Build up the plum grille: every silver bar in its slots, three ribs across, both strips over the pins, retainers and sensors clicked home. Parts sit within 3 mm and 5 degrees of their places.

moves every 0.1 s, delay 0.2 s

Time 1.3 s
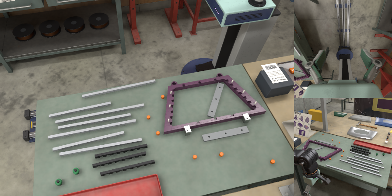C555 R440678532500600500478500598096e464627537

hold
B501500504
B505500514
B510500528
B516500543
B520499556
B524498566
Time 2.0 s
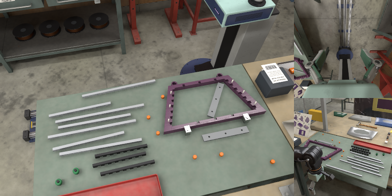C555 R440678522500600500473500596096e464627531

B526497573
B528496577
B528494579
B528492578
B525491573
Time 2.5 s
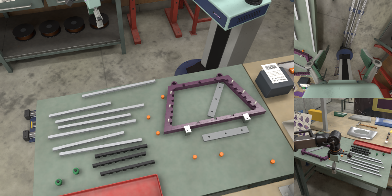C555 R448678471500600500448500585096e469627484

B522491565
B518492556
B514493544
B509495530
B504497515
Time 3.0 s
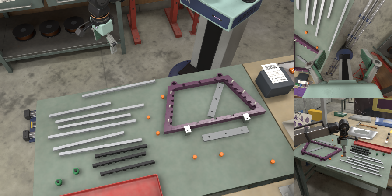C555 R462678438500600500432500573096e478627457

hold
hold
hold
hold
hold
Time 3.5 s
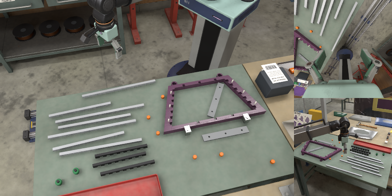C555 R465678432500600500429500570096e482627450

R512504498500499500460
R525509497500498500460
R544516494500496500460
R557522493500495500460
R566525491500494500482
R570527491500493500500
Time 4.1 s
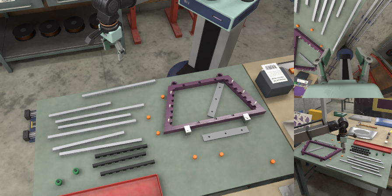C555 R471680431500600500428500569060e487629449

R572526491500493500500
R572526491500493500500
R572527491500493500500
R572527491500494499500
R571527491500494499500
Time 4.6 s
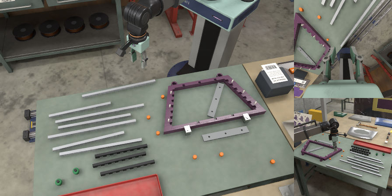C555 R499691427499600500421499562043e516640448

R571527490499494499500
R571527490500493499500
R572526490499493500500
R572526491500493500500
R572526491500493500500
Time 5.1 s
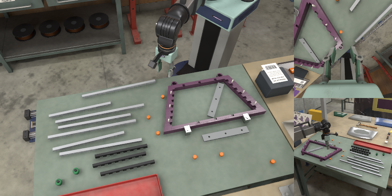C555 R524701424500600500417500556043e535647446

R572526491500493499500
R572527491500493499500
R572527491500494499500
R571528491499494499500
R568529491500494499500
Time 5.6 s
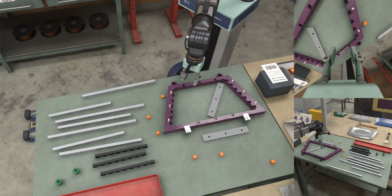C555 R551711420499600500412499548043e558655444

R564530492499494499500
R553529493500495499500
R541527495500496499500
R526519497
hold
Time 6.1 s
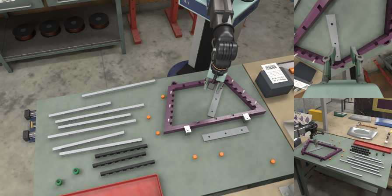C555 R578723416500600500409500540043e581666441

hold
hold
hold
R500506500
R500511500
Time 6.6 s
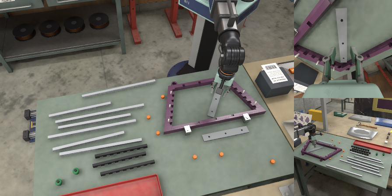C555 R583727416500600500408500539043e584669441

R500517500
R500520499
R500522500
R500522500
R500520500499500501500
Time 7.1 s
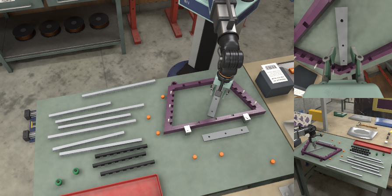C555 R583732416500600500408500539043e584672441

R501518500
R501512500
R500507500500500500500
R500503500
hold
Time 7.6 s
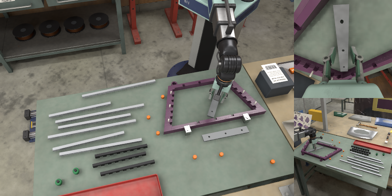C555 R583738416500600499408500539043e584678441

R500500500500500500460
R500500500500500500460
R500500500500500500460
R500500500500500500465
hold
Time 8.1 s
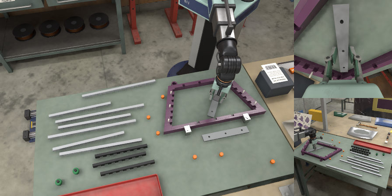C555 R583739416500600500408500539029e584679441

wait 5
R500487500
R500474500
R500464500
R500463500
R500473500
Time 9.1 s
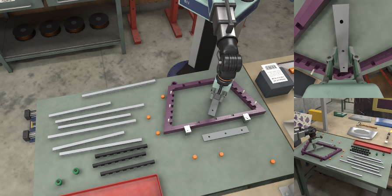C555 R583733416500600500408500539030e584674441

R500484500
hold
hold
hold
hold
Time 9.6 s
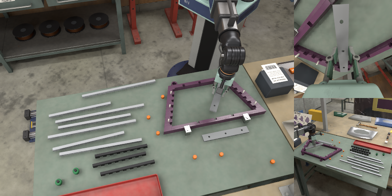C555 R583726416500600500408500539030e584668441

R494495490
R488490479
R478486463
R471485450
R465487442
R463490437
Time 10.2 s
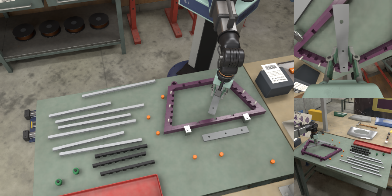C555 R579724409500600500408500539030e582666436

R462494436
R462496435
R461498435
R461499435
R461500435
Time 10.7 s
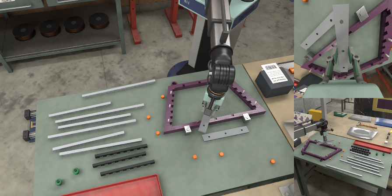C555 R565720386500600500408500539030e570663413

R461500435
R462500435
R462500435
R462503436
R464507439
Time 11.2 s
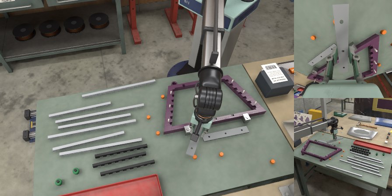C555 R551720361500600500408500539030e556663388

R468518447
R474529458
R483539473
R491542485
R496538493
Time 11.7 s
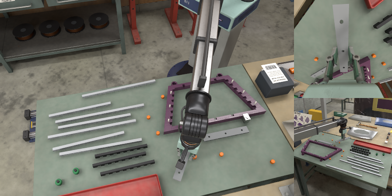C555 R537727339500600500408500539030e543670363

R499530498
R500519499
hold
hold
hold
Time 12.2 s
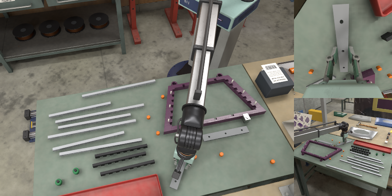C555 R537738338500600500408500539030e542679362

hold
R500500500500500500515
R500500500500500500510
hold
hold
hold
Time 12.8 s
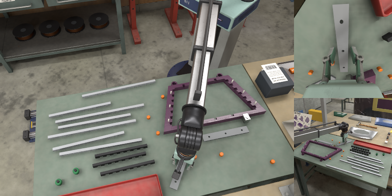C555 R537739337500600500408500539044e542680362

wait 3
R500488500
R500474500
R498459501
R494452504500501500500
R479457512500505500500
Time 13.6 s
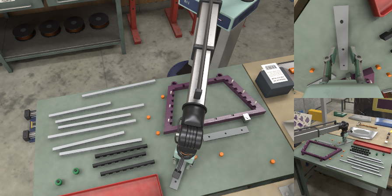C555 R537735337500600500408500539040e542678362

R463466521500509500484
R448480530500512500500
R440489534500514500500
R437496536500515500500
R436499537500516500500
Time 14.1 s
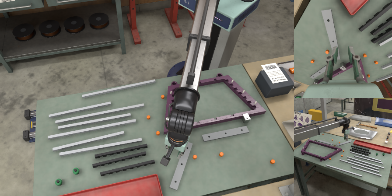C555 R526721344500600499412500547024e535664367

R435500538500516500500
R434500538500516500500
R434500538500515500500
R434500538501515500500
R434500538501515500500
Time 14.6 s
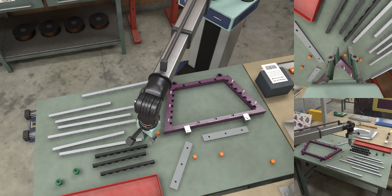C555 R499720359500600499424501566024e509663383

R434500538501516500500
R434500537500516501500
R434500537500516501500
R434500537500516501500
R434500538500516500500
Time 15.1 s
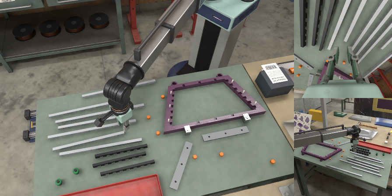C555 R476720372500600500438500578024e491663393

R435500538500516500500
R435500538500515500500
R435501538500515500500
R435503537500515500500
R437508536500515500500
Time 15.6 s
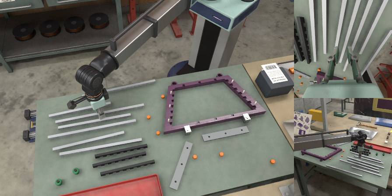C555 R451720387500600500455500589024e469663405

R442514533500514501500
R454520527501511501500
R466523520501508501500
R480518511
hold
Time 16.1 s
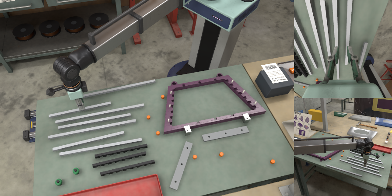C555 R428726400500600500473500596024e446668418

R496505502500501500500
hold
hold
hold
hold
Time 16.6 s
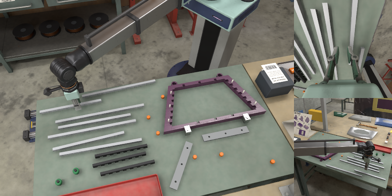C555 R426728401500600500475500597024e444671419

R498489501
R494480503
R480481508500501500500
R467492514
R462507515500502500500
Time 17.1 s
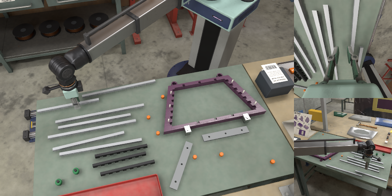C555 R424724402500600500475500597024e442667419

R467517513
R479516508
R489511505
hold
hold
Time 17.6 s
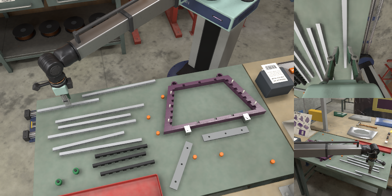C555 R413728406500600500477500597024e433670423

hold
R498505501
R496510502
R495516502
R495519502
R497519501
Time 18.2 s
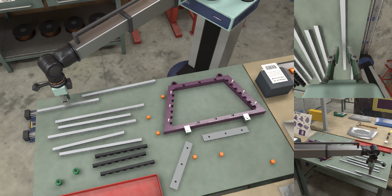C555 R412730407500600500477500597024e431673424

R498517501
R500512500
R500507500
hold
hold
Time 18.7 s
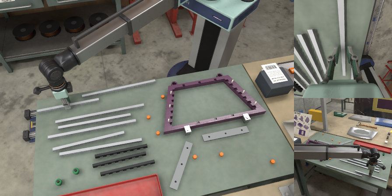C555 R411736407500600500477500597024e430678424

R500500500500500500476
hold
hold
hold
hold
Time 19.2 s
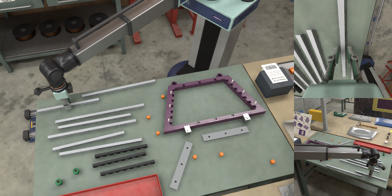C555 R411737407500600500477500597012e430678424

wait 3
R500487500
R500475500
R500464500
R500463500
R500472500
